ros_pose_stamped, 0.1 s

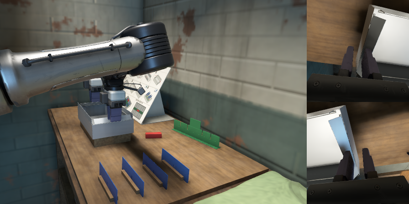R 551 -110 929, -1 -1 -100, -45 -89 1, 21. L 678 135 930, 1 1 -100, -45 -89 -1, 20. Camera -37 -682 1203, 80 54 -26, 57 -82 3
right_pose: {position: {x: 0.5514, y: -0.1105, z: 0.9290}, orientation: {x: 0.973, y: -0.232, z: -0.004, w: 0.006}}
right_gripper: {position: 0.0210}
left_pose: {position: {x: 0.6783, y: 0.1353, z: 0.9296}, orientation: {x: -0.973, y: 0.231, z: -0.001, w: 0.006}}
left_gripper: {position: 0.0204}

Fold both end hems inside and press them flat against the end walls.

right_pose: {position: {x: 0.5545, y: -0.1008, z: 0.9198}, orientation: {x: 0.973, y: -0.231, z: -0.002, w: 0.002}}
right_gripper: {position: 0.0225}
left_pose: {position: {x: 0.6723, y: 0.1246, z: 0.9205}, orientation: {x: -0.973, y: 0.232, z: 0.000, w: 0.000}}
left_gripper: {position: 0.0219}
